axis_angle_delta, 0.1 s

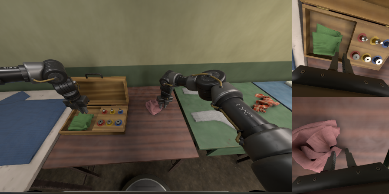R 634 -137 13, 0 3 -100, 28 -96 -3, 29. L 500 386 135, 0 0 -100, 1 -100 0, 13. Base. Head 0 45. Camera 131 0 632, 71 0 -71, 0 -100 0

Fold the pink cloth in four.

right position: 0.0 0.0 -0.3; gripper: 2.4
left position: 0.0 0.0 0.0; rotation: 0.52 0.73 -0.45 0.1
base: 0.0 0.0 0.0
head: 0.1 0.0
